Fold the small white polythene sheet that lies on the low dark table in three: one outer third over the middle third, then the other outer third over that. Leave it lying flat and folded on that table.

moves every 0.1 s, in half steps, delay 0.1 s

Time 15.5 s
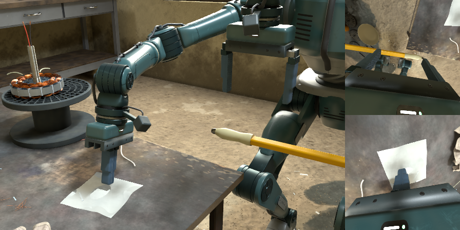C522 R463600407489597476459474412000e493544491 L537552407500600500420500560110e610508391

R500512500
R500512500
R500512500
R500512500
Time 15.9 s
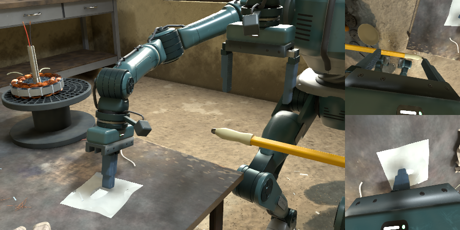C522 R463603407489597476459474412000e494545491 L537552407500600500420500560110e610508391

R500512500
R500500500
hold
hold
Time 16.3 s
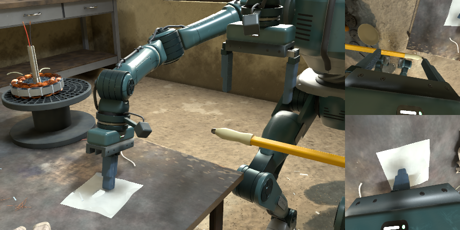C522 R463603407489597476460474412000e494545491 L537552407500600500420500560110e610508391

hold
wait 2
R514502497504500496510
R531502495510502495515
R545504496512504495500
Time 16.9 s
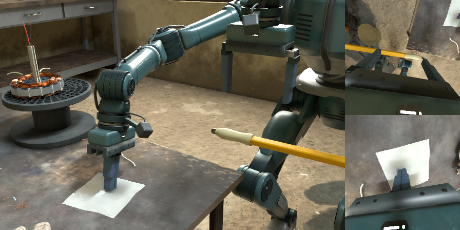C522 R465603407491597478459477412005e494545490 L537552407500600500420500560110e610508391

R552504496513504493513
R558506499515506493500
R564506503515506493508
R567506514513506493500
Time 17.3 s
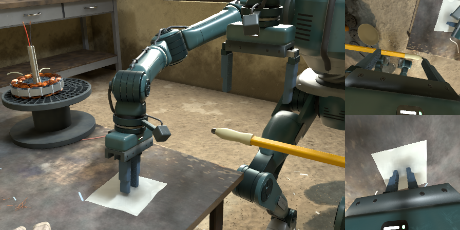C522 R476603406494599488455487412026e496545486 L537552407500600500420500560110e610508391

R566508526513508493500
R563508541513508493500
R556506555513508493500
R549506564513508491500e482504543
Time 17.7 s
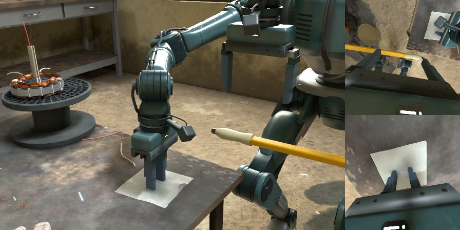C522 R489604413499600497450497414030e496547488 L537552407500600500420500560110e610508391

R542504570513508491513
R538502575508508495500
R536504577504506498525
R530504577
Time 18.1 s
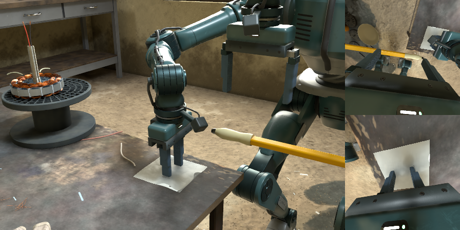C522 R498603427502600503445504417044e492548498 L537552407500600500420500560110e610508391

R522504574502502498520
R513504565
R507504555502500498517
R507504539
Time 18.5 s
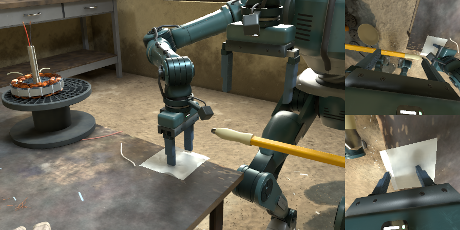C522 R502603441502600503444504417073e489548512 L537552407500600500420500560110e610508391

R508504523
R505504510
hold
hold
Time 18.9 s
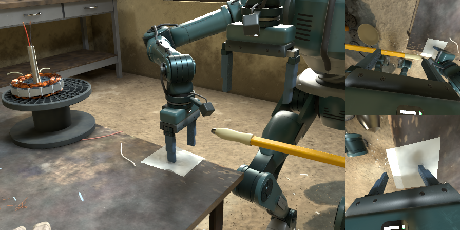C522 R503603445502600503444504417082e488548517 L537552407500600500420500560110e610508391

hold
R505514508485502511500
R507524511466506523495
R503528506453504534500
R498530498447502540488 L500502502500500500489
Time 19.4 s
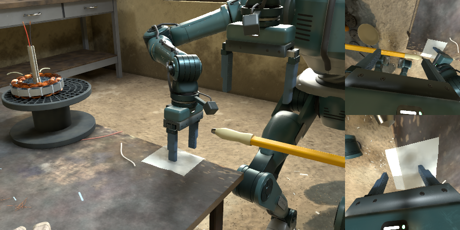C522 R504605446493599490443488419081e488548524 L537552407500600500420500560110e610508391

R495528492445500540500 L503508514496504504500
R493524489447500536489 L508516529489508507467
R491520487449500536500 L514528549483512513500
R493518489451500536500 L520540574476518520500
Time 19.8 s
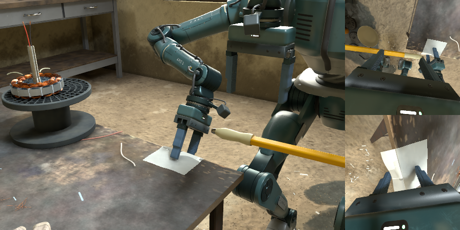C522 R502608444465581452453441435061e491551538 L538554410497600496422500562090e611508390

R497508492459500529500 L523550590472524526468
R504492498477500516500 L522556598469528532500
R510478505489502507491 L518558594471530534466
R513476513 L510554577475528534500e470504522
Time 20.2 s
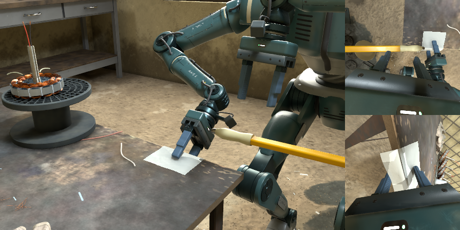C522 R502608443451554432468416457055e495557544 L543566430472593476435500576053e610509390

R513484515500500502486 L499548554479524530476
R511486513 L489540531482520527500
R509488511500500500481 L484538519486518523487
R505488508 L483536513488518521500
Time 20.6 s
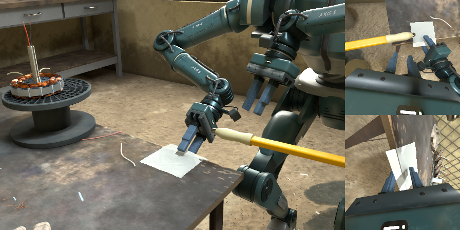C522 R504605445450553432469415457036e495555545 L543575440451582470448500585025e606511393

R503492506500500500482 L483536511490518519494
R505494506 L485536509490518519500
R505498506500500500487 L485536509490518519497e494526501
Re496494498 L485532507492516519500e496524502
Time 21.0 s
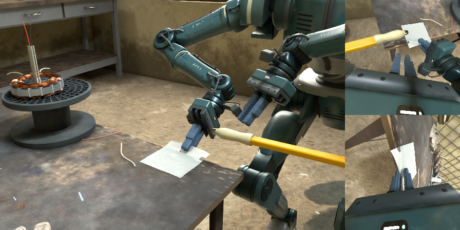C522 R505603447450553432469415458009e495554546 L539583443435571471460500592012e604517394

R500500502509502493500 L485530507494516520500e498528500
R496496498528504480500e493492493 L486526505495514518500e498528500
R494496496543504467500e481478462 L486524505495512516493e498528502
R497498494550508460500 L488518503495508516500e496524504
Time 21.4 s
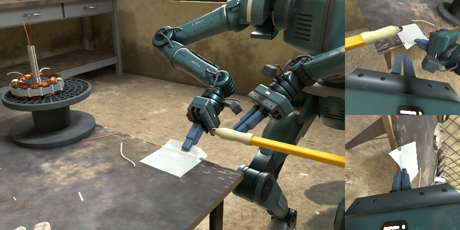C522 R505602447452562438462421451002e494553545 L536589444423559477471500596007e603523394

R497498492552514458500e480496432 L488514503497506514500
R497502488554522452500e491518419 L486510505497506516500
R497504484557532443500 L484510503495504516500
R500502478556542434500 L478506500495500518500
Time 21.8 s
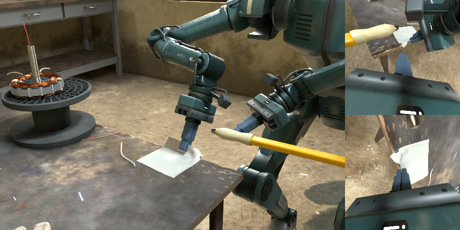C522 R504602445472591471437459434002e490552530 L533593445415549479476500597000e602528395

R500498472548552432500 L472502496497494518500
R501500468538564433500 L467502489497490518500
R499500464528572434500 L461500481495484518500
R499500464515580437500 L458500476495482516500
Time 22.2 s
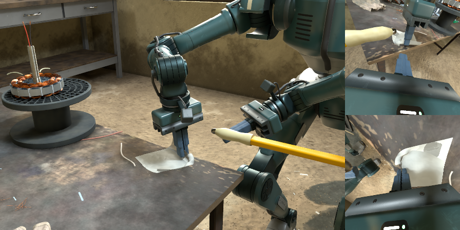C522 R504602439518598507411520459002e492555510 L527593444411537475473500596000e600534398

R499500464505586442500 L456500478495482514500e490540521
R497502468497586446500 L457500480495484514500e499550518
R496502474490582451500 L463502483495488512500e505550514
R495500484485572459500 L467504485495492510500e503538514
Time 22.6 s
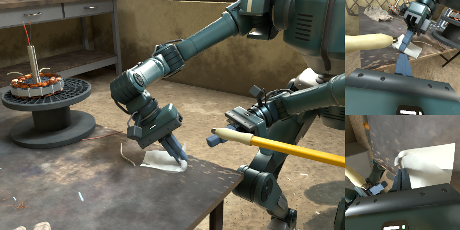C522 R503602431560579488422561515002e494560509 L518593440411526462460500592000e598543402

R495500492485556469500 L469504489495494508500
R496500498488536479500 L476504494498496506500
L488500497
R500502500
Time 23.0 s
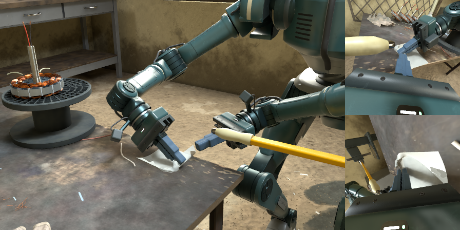C522 R502601429565560452452580536002e497566524 L511594437412519457456500590000e597549406

hold
hold
hold
L496490504
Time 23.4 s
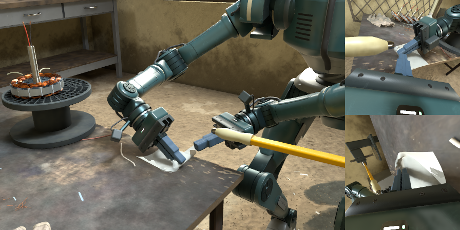C522 R502601429565560452452580535002e497566524 L511594437412519457456500590000e597549406

L489478507
L481476514
L472484522e488508519
L459498531e489534533
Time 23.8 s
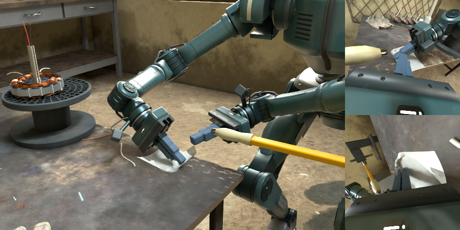C522 R502601429565560453452580535002e497566523 L508590439412519457456500590000e596548406

L451514538e492554547
L449530540e493564560
L453542536e499564564
L468542525e503554554
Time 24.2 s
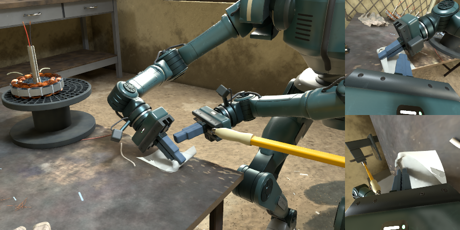C522 R502601429565560453452580535002e497567523 L497594447412519456455500590000e594558416

L481532516e507540539
L491520507e506522519
Le503508506
hold
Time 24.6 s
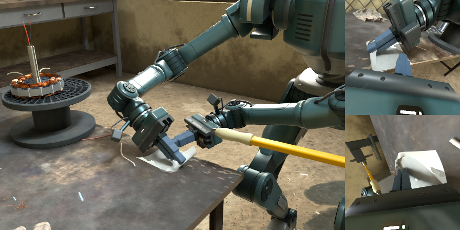C522 R502601429565560453452580535002e497566523 L493599450412519456456500590000e595567425

hold
hold
L500504500
L500510500
L500512502
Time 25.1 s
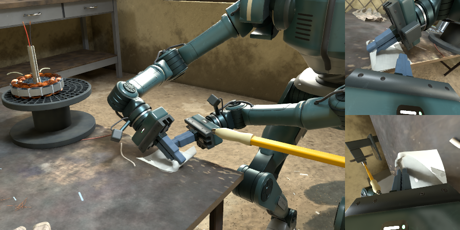C522 R502601429565560453452580535002e497566523 L493600450412519457456499590000e595567425

L500512500
R500500500 L500500500
hold
hold
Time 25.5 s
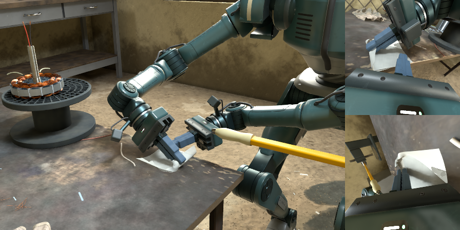C522 R502601429565560453452580535002e497566523 L493601450412519457456499590000e595567426

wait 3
R500500498 L502502498498500498500
R500498498500502500500 L502504498
R498494500 L502504498
R496490504 L504504496
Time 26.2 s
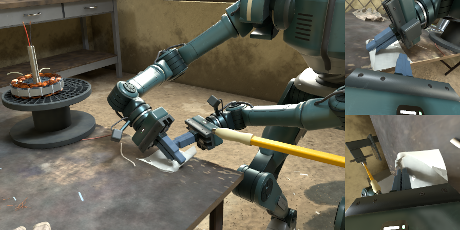C522 R502601429564560452452580536002e497566523 L494601450412519457456501590000e595567425

R494488505 L506504495
R489490507 L509504493
R487496509 L511504493
R485500509 L513504491
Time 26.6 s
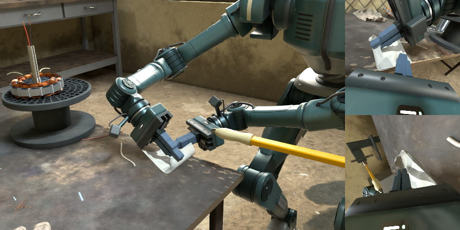C522 R501599430564560452452580536002e497565524 L495601449412519457456501590000e596567424

R487506509 L513504491
R487510509 L511504491
R491512507 L507504493
R494512505 L504504494
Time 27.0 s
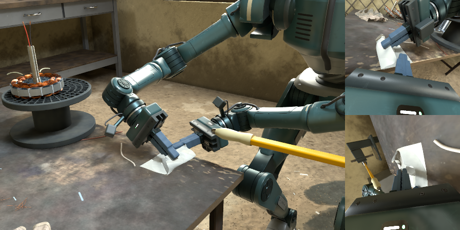C522 R498600432564560452452580536002e496565525 L497601447412519457456501590000e598568422

hold
L502504498
hold
hold
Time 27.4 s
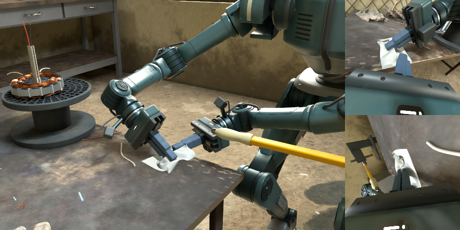C522 R497601433564560452452580536002e497565525 L497601447412519457456501590000e598568421

hold
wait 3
R500504500
R500508500
L500498502
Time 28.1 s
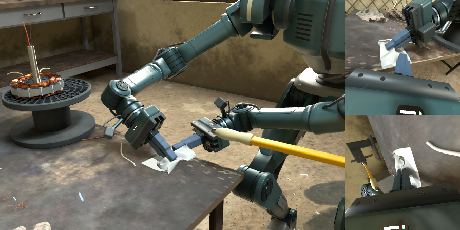C522 R497601433564560452452580535002e497565525 L498601447412519457456501590000e598568421

L499490508
L501476514
L505466514e493486493
L514462501e500482478
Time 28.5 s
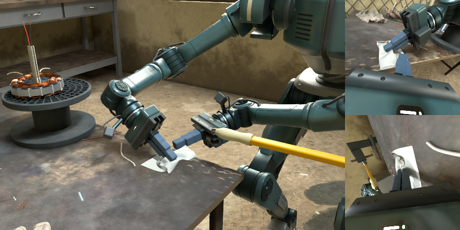C522 R497601433564560452452580535001e497566525 L498597449412519457456501590000e598567421

L523466486
L529478468
R500508500 L531492460
L529502462
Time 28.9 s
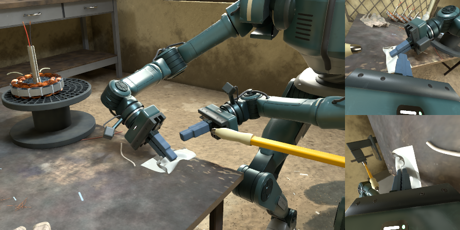C522 R497601433564560452452580535001e497566525 L503591445412519457456501590000e600565414

L522508472e518496473
L511506483
hold
hold
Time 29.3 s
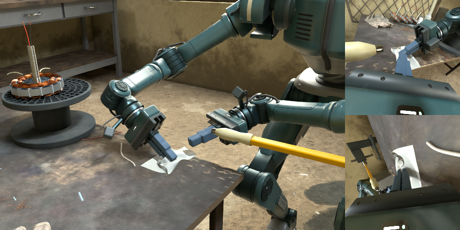C522 R497601433564560452452580535001e497566525 L507592440412519457456501590000e604564408

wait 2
L498512502
L496522504
L494526505
L491526507
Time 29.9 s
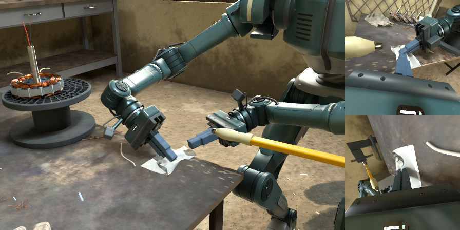C522 R497601433564560452452580535001e497566525 L507594440412519456456501590000e604565409

L491526507
L494522503
L496516502
R500506500502500500510 L498510502
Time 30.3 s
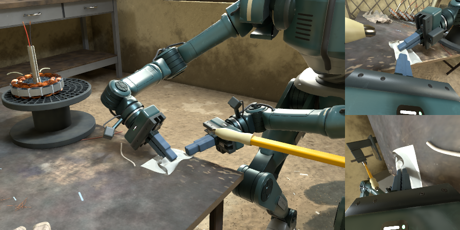C522 R497601433564560452452580535001e497566525 L505599441412519456456501590000e604568413

R502500500504500504508 L500506500
R502496500507500511520
R498492500520500526500
R498486500531500541528
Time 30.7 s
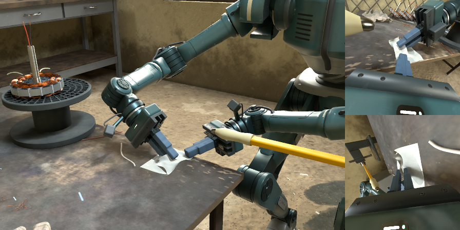C522 R497601433563563454450578537009e496565525 L505601441412519457456500590000e604568413

R500492500540500553500
R502496498543500558516
R500502500541500558500
R496508506538500553500
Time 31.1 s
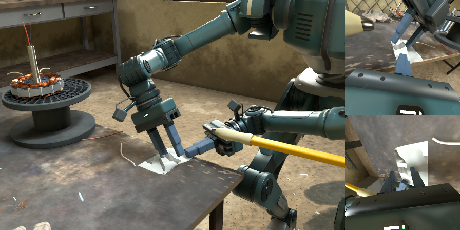C522 R498599433535590475427543554044e492557519 L505601441412519457456500590000e604568413

R493506509531500543500
R493502507522500530500 L500502500
R498500504511500515500
R500500502504500504500
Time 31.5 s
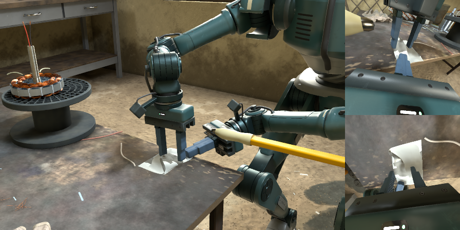C522 R497600434503600497420505560044e492555510 L505601441412519456456501590000e604568413

hold
hold
R506510499502500502484
R512518499502500502468
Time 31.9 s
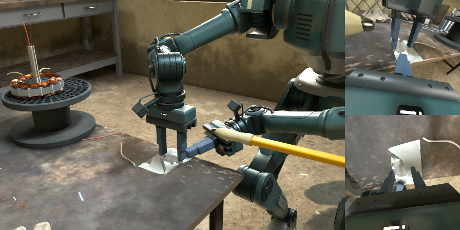C522 R497600434501600499420502560044e492554509 L505601441412519456456501590000e604568413

R516520497
R514516495500500500468
R513510491
R509504489
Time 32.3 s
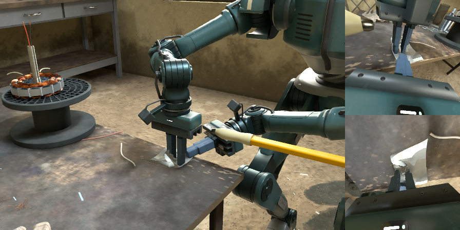C522 R500604433500600500420500560010e493556508 L505601441412519456456501590000e604568413

R501496488
R491488485
R484480479
R478476474
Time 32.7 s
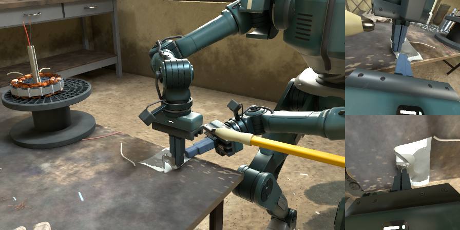C522 R500602431501600500420500560002e493556505 L505601441412519456456501590000e604568413

R476482476
R476488478500500502510
R477498482500500500506
R477506484500500500509
